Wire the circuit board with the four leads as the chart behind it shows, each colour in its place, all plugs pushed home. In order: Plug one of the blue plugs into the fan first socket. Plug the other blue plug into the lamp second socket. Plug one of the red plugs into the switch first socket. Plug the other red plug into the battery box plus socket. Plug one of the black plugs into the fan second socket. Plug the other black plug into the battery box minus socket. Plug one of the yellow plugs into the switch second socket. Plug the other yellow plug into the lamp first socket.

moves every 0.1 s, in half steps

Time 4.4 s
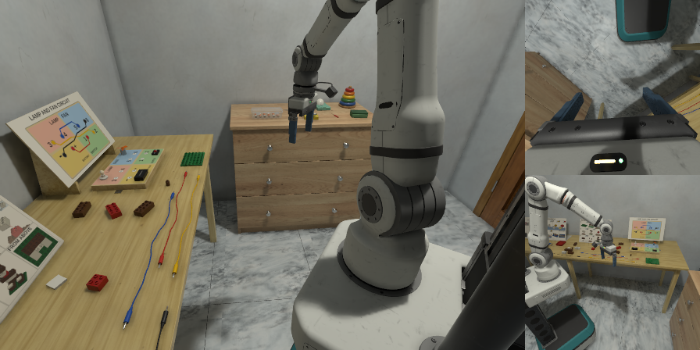C531 R533583451501600500446500416110e553474375

hold
B501500498
B502500492
B504500483
B506500471
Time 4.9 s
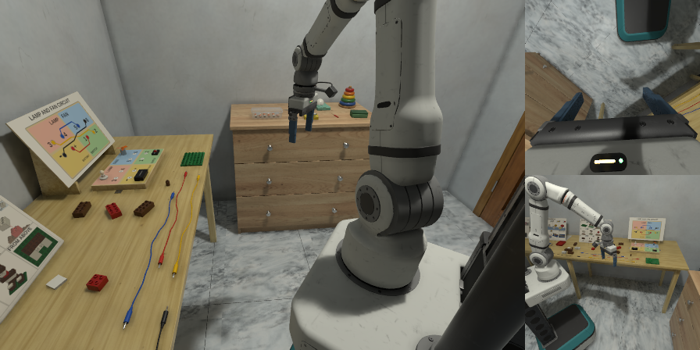C531 R534582452501600500445500416110e552474376

R502500499 B509499459
B512499448
R501500502 B514499438
R501500502 B515499429
B518498419
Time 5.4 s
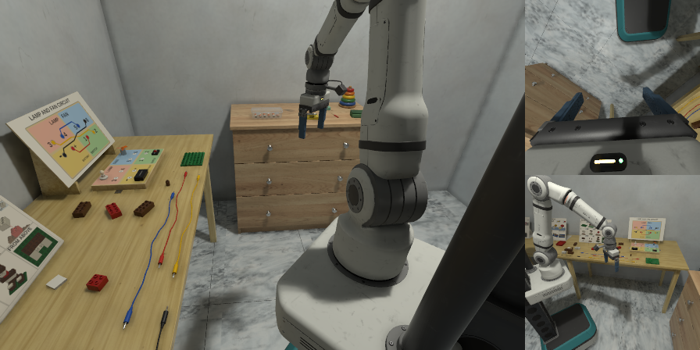C531 R545582460500600500434500425110e553474381

R502500499 B520496409
B521496402
R502500499 B521496395
B523493392
B524491390
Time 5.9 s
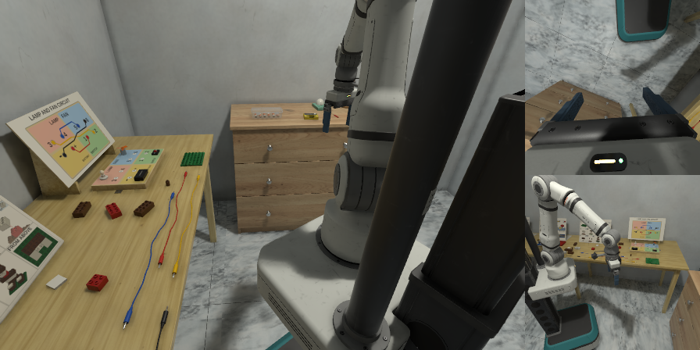C531 R571583470500600500416500446110e556474392

B523493390
B525490393
B527486399
B524490404
B521491406
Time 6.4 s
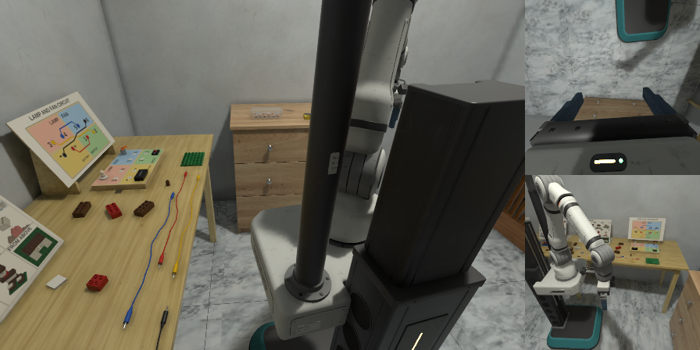C531 R605582469500600499402500479110e565475402

B523485418
B520485421
B515487421
B519481432
R507506510 B519480434
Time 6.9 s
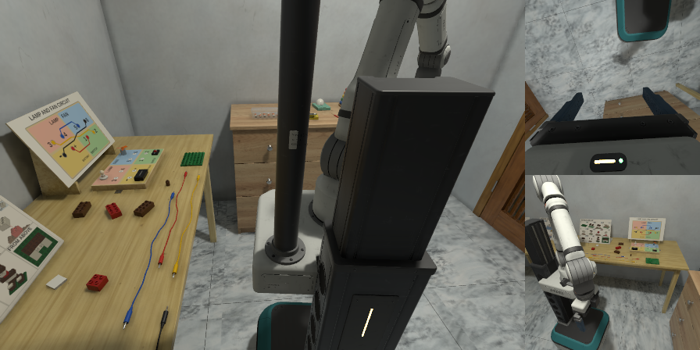C531 R632583464500600499400500506110e574474409

B516483438
B516480443
B515478451
B512480456
R493494496 B511479460
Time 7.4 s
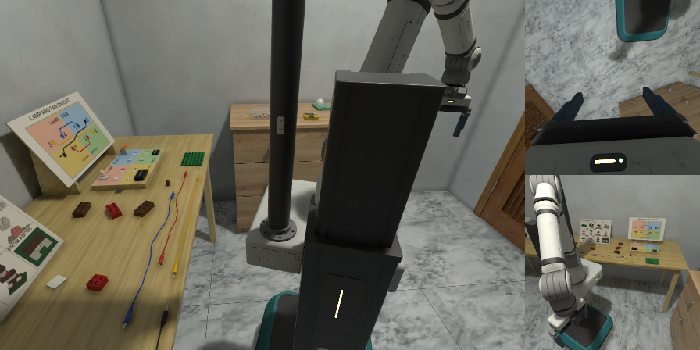C531 R646582454500600500403500525110e580474412

B511477471
B509477476
B507477483
R496498499 B506476494
B507476503
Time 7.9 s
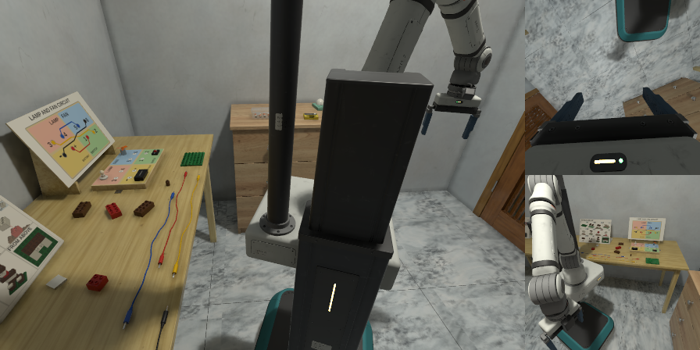C531 R651583452500600499404500529110e583474413

B510476515
B513476530
R501500502 B516477549
B520478571
R497500503 B523479590
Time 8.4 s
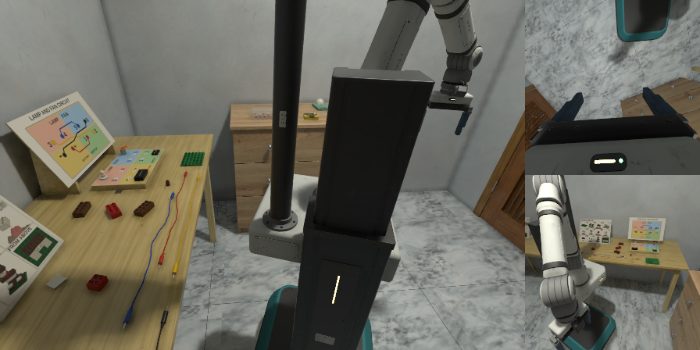C531 R649582462500600500403500525110e583474419

B526480607
B528481620
R500500500500498500500 B531483632
R497500503 B533485640
B532486647
